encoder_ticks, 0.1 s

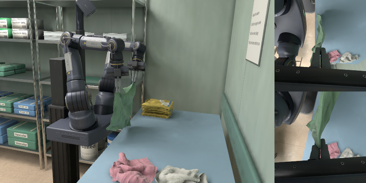R joints -116 43 -125 114 16 84 -128, 276 -173 1135, 7 0 -100, 93 37 7, 2. L joints -74 -17 -42 116 -4 73 124, 278 105 1134, 0 -48 -88, 100 -1 0, 2. Torso joints 513. Base. Camera 664 -1243 1409, -25 94 -24, 96 27 3
733,2542,630,3340,2232,3009,597,2,1205,1853,1572,3368,1998,2874,3457,2,513,0,0,2048

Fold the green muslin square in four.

762,2519,674,3357,2232,2957,625,0,1201,1887,1517,3380,2013,2833,3402,3,513,0,0,2048
